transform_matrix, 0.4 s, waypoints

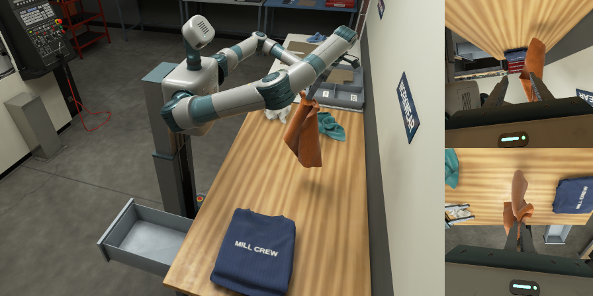R 559 17 1332, -30 5 -95, -18 -98 0, 8. L 497 305 1124, 0 -94 -35, 100 0 0, 60. Base. Camera 576 -1112 1941, -26 73 -63, 95 32 -2
right matrix: 0.938 -0.177 -0.298 0.559 -0.170 -0.984 0.051 0.017 -0.302 0.003 -0.953 1.332; gripper: 0.008
left matrix: -0.002 1.000 0.000 0.497 0.345 0.001 -0.938 0.305 -0.938 -0.002 -0.345 1.124; gripper: 0.060
base: 0.000 0.000 0.000

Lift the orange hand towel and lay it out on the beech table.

right matrix: 0.939 -0.174 -0.298 0.559 -0.166 -0.985 0.049 0.017 -0.302 0.003 -0.953 1.332; gripper: 0.004
left matrix: -0.003 1.000 0.001 0.496 0.347 0.002 -0.938 0.305 -0.938 -0.002 -0.347 1.124
